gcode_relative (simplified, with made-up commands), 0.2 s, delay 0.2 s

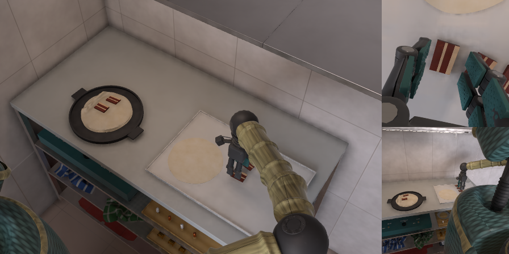R 764 -257 61, 0 0 -100, 100 2 0, 47. Camera -17 -600 1340, 51 35 -78, 55 -83 -1

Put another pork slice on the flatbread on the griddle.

G91 G1 X-0.2 Y0.4 Z-1.6
